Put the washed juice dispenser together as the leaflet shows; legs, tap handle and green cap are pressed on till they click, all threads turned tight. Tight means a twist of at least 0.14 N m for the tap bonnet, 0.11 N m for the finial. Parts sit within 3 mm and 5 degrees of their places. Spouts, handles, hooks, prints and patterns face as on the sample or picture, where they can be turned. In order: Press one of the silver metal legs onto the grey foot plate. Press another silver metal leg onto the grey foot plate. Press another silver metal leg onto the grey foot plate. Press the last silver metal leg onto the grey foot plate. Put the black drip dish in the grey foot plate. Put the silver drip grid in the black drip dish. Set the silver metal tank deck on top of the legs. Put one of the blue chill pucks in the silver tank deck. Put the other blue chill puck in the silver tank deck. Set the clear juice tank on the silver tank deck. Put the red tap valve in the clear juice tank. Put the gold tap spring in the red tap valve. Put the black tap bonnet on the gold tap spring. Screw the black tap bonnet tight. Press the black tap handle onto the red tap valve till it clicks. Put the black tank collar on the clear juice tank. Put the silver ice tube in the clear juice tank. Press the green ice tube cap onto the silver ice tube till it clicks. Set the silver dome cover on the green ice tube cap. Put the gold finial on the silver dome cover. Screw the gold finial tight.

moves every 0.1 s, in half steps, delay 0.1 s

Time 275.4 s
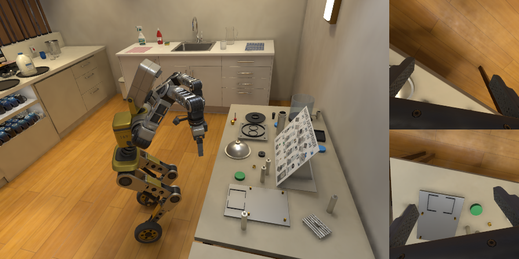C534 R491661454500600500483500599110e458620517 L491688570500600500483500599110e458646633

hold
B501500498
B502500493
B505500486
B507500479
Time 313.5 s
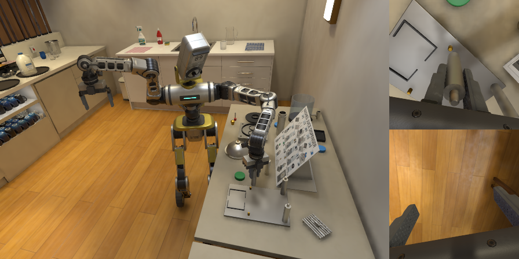C534 R374623497500600500599500511110e437589525 L556709451500600500596500527023e584641516

hold
L494506503
L485512506
L485520506
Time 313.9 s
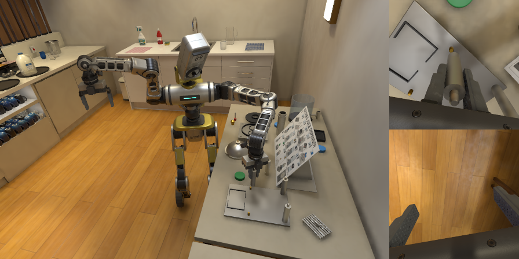C534 R374623497500600500599500511110e437589525 L555709451500600500596500527023e584641516

L491526504
L496526503
L499524502
L500522500
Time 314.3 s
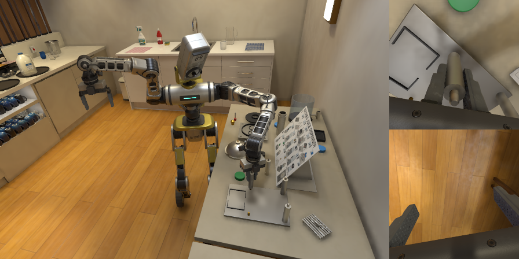C534 R374623497500600500599500511110e437589525 L553715452500600500596500527023e584643515

L500520500
L500520500
L500518500
L500524500
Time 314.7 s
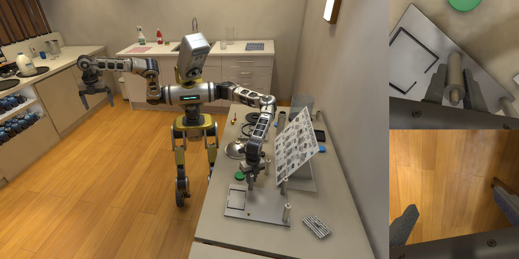C534 R374623497500600500599500511110e437589525 L553718452500600500596500527023e583645515

L500528500
L500528500
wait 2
L500520500
L500512500
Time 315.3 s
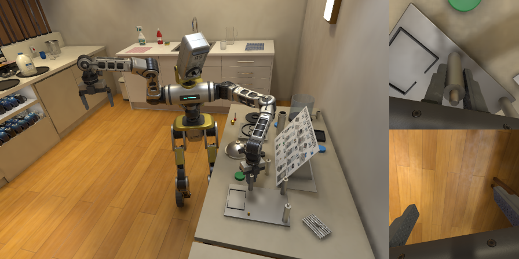C534 R374623497500600500599500511110e437589525 L553718452500600500596500527023e583646514

L500506500
L500500500500500500519
hold
hold
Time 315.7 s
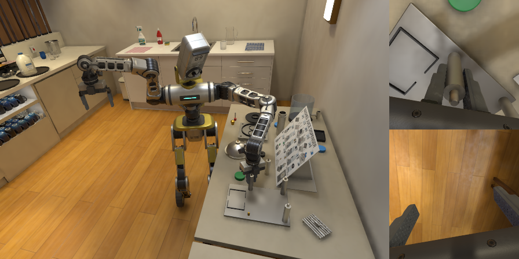C534 R374623497500600500599500511110e437589525 L553718452500600500596500527028e583645515

hold
L500498500
L500490500
L500480500
L500462500e503478504
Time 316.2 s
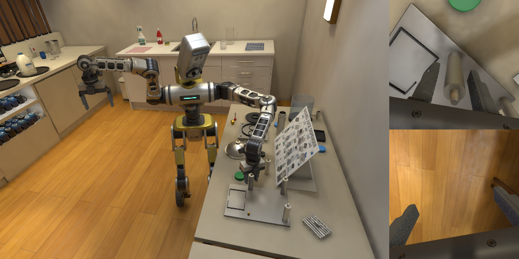C534 R374623497500600500599500511110e437589525 L553717452500600500596500527042e583645515

L500446500e503472504
L500434500e503468506
L504430505502496501500
L523436520505482503500
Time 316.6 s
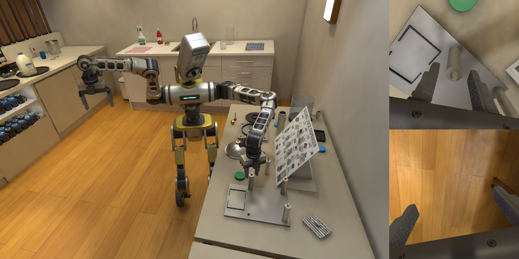C534 R374623497500600500599500511110e437589525 L553706452500600500596500527042e584639516

L545448534511468504500
L558466543514456508500
L561484547516448509506
L558494548515444510500
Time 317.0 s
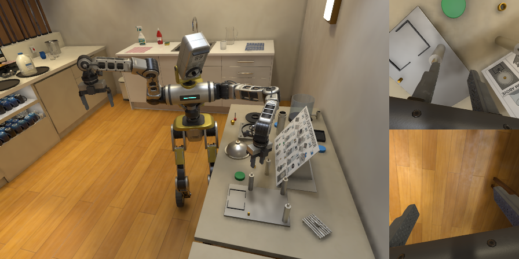C534 R374623497500600500599500511110e437589525 L562695458496600506588501548042e590636522

L556498544514444512500
L556500544513446514500
L556504544513448514500
L554510543510450515500
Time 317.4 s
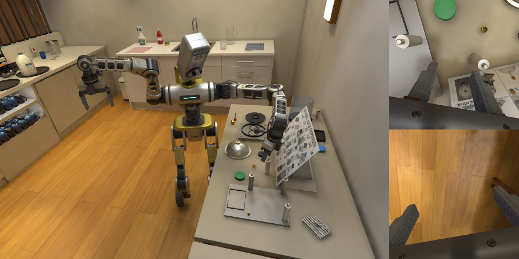C534 R374623497500600500599500511110e437589525 L574694468482598512560501580048e598638532

L550514541507456513500
L540520535504466509500
L524526527503478506500
L510526515502488505500
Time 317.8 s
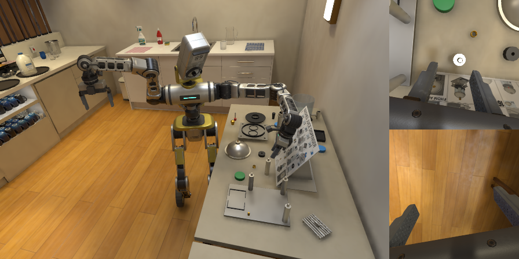C534 R374623497500600500599500511110e437589525 L585697477469595510531500595048e605642544

L502518505501494503500
L497510501
hold
L500500500
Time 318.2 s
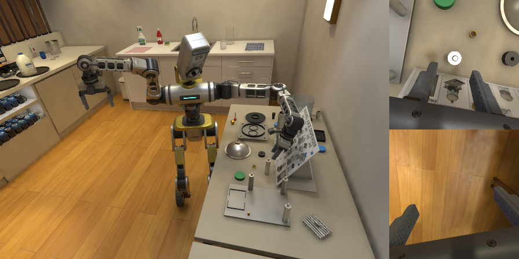C534 R374623497500600500599500511110e437589525 L586701479466594509525500597048e606643546

hold
L500500500
L497508501
L495518502
L489532503500498500500e499500497
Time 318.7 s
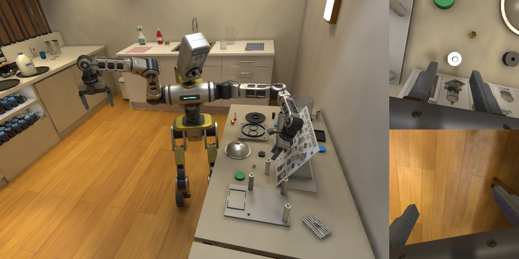C534 R374623497500600500599500511110e437589525 L586702479467594509525500597048e606643546

L484544505
L482550504
L482552504
L482550504
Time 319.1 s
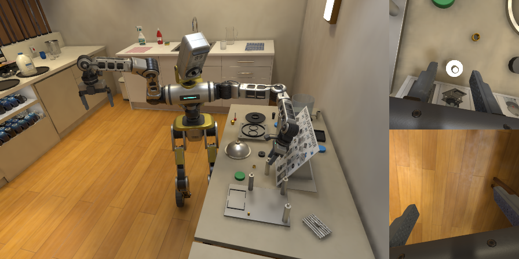C534 R374623497500600500599500511110e437589525 L582712480467594508524500597048e606644546

L485544503
L489530503
L494518503
L497508501
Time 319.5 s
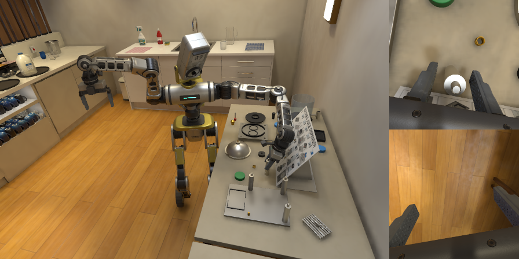C534 R374623497500600500599500511110e437589525 L579720481467594508524500597048e605647545

hold
L500500500
L500500500500500500460
L500500500500500500460
L500500500500500500460
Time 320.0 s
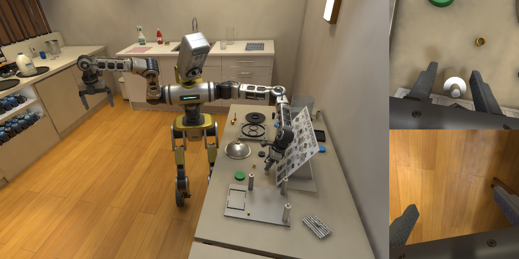C534 R374623497500600500599500511110e437589525 L579721481467594508524500597048e605647545

L500500500500500500477
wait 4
L500490500
L500480500
L500462496500498500500
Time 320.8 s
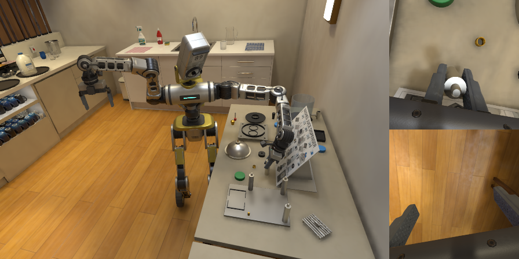C534 R374623497500600500599500511110e437589525 L579720481467594508524500597023e605647545

L499450486500492500500
L495458454500476500500
L489474424500462500500e478488452
L483488409500450500500e472488442
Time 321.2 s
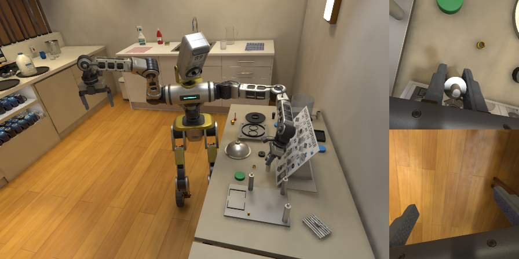C534 R374623497500600500599500511110e437589525 L579711476466594505516500599023e605645544

L477496408500444500500
L473502415498442499500
L472502421498440499500
L469500426498440499500
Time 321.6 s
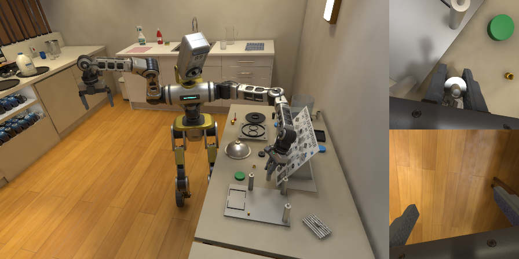C534 R374623497500600500599500511110e437589525 L574710457467594492476500597023e598643532

L468498430500440500500
L465498431500442500500
L461496429500442500500
L457494429498440499500e450486450
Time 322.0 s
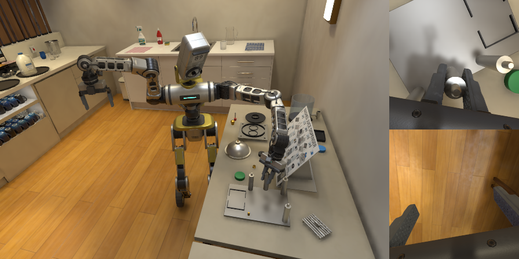C534 R374623497500600500599500511110e437589525 L567710441474594479436500577023e591643523

L451492430498440499500e441480450
L448490433498448499500
L447490439500456500500
L452494451500468500500
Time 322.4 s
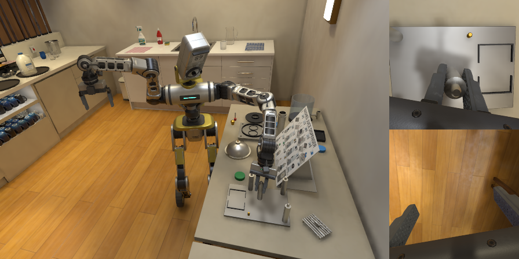C534 R374623497500600500599500511110e437589525 L556708426486594469410500543023e578640511

L461496463499478502500
L478500474499486502500
L488502484500494500500
L493500492
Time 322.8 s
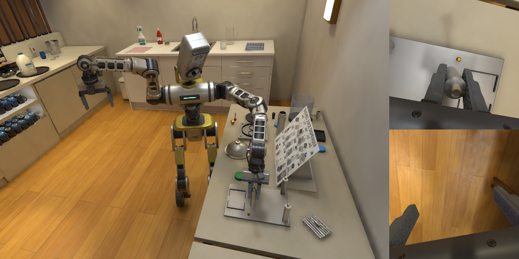C534 R374623497500600500599500511110e437589525 L548708417491594467403500525023e566641504

hold
hold
hold
L495504493
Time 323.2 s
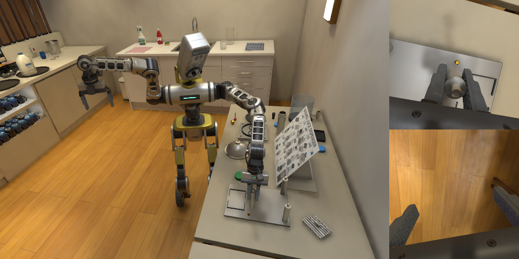C534 R374623497500600500599500511110e437589525 L547708416491594467403500525023e564642504

L487508486
L480516482
L481522481
L489524487
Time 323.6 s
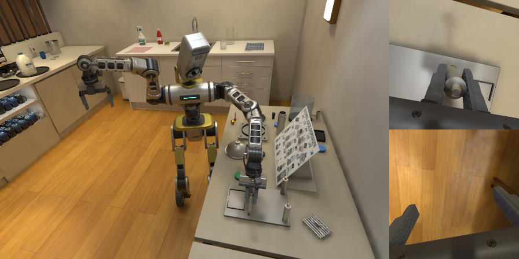C534 R374623497500600500599500511110e437589525 L544710413491594467403500525023e560645502

L496522495
L501520498
L500520500
L500520500
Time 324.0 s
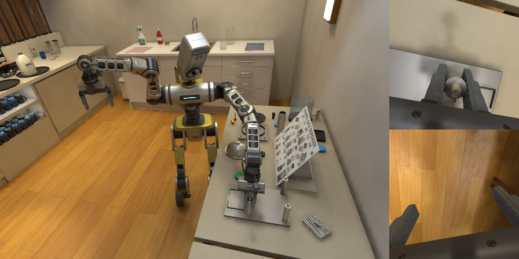C534 R374623497500600500599500511110e437589525 L543715411491594467403500525023e555649500

L500520500
L500520500
L500526500
L500534500
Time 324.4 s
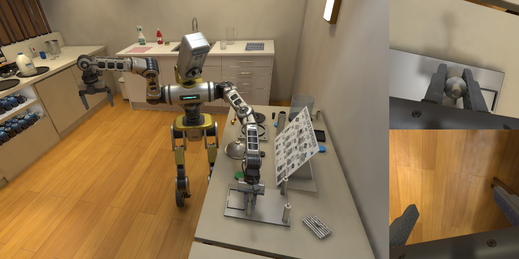C534 R374623497500600500599500511110e437589525 L543717411491594466403500525023e554651500

L500538500
L502538501500500500500
hold
hold
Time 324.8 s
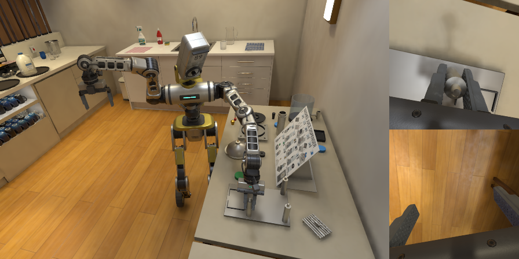C534 R374623497500600500599500511110e437589525 L543717411491594466403500524023e553652500

L502532501
L502528501
L502518501
L502508501
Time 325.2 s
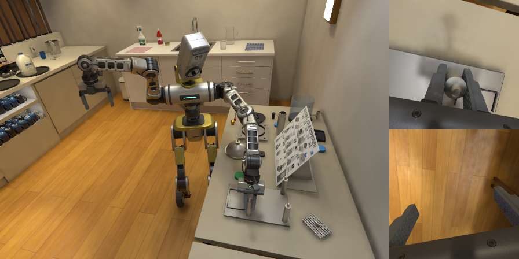C534 R374623497500600500599500511110e437589525 L543717411491594466403500524023e554651500

L502504501
L502500501503500499519
hold
hold
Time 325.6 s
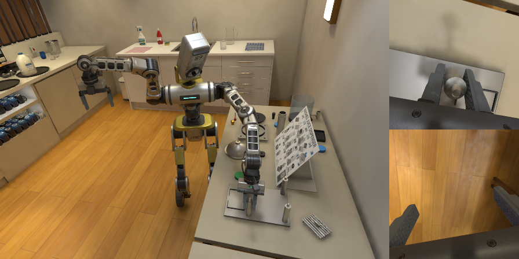C534 R374623497500600500599500511110e437589525 L543717411492594466403500524042e555651500

hold
L499498502
L501490503
L503478506
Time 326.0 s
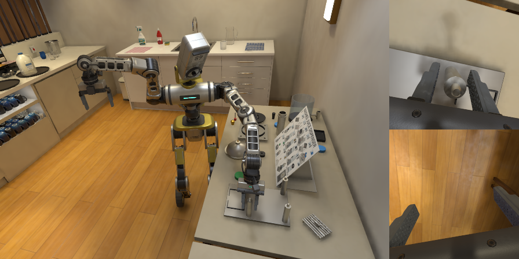C534 R374623497500600500599500511110e437589525 L543717412492594467403500525042e555651500

L504460514
L505442521
L507430524
L508424523500498500500
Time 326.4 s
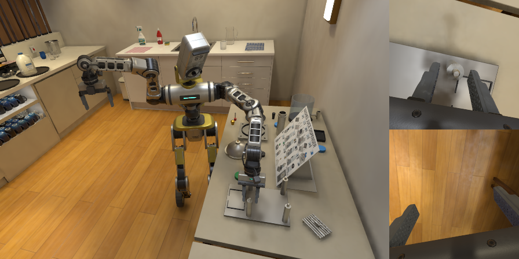C534 R374623497500600500599500511110e437589525 L544707415492594467403500524042e562643502

L512416516500494500500
L519406511500492500500
L537404511502490501500
L554410514502486501484e517454523
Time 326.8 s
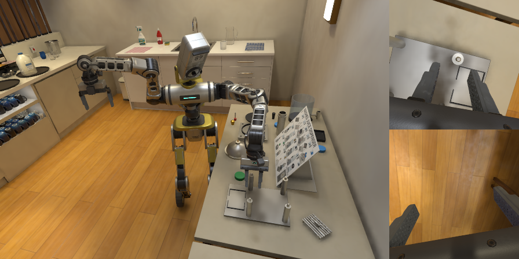C534 R374623497500600500599500511110e437589525 L548687418493594466402500520042e568632507

L570422518500484500500
L581434523500484500500
L589448528500482500500
L595458531500480500500
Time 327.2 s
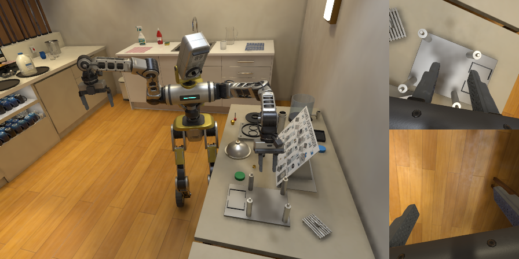C534 R374623497500600500599500511110e437589525 L564671423497594465400500508042e574623512

L596466536500480500500
L598472542500480500500
L598478546501478498500
L597482548501478498500
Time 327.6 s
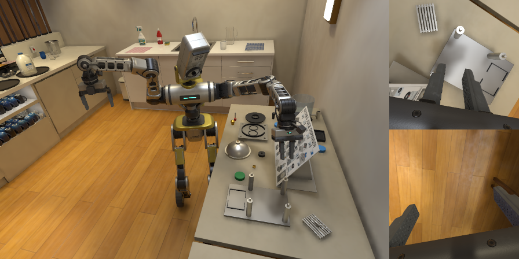C534 R374623497500600500599500511110e437589525 L585664431502594465400500492026e584621521

L597486553502478501500
L593490555502476501500
L590492560500476500500
L591494563500478500500
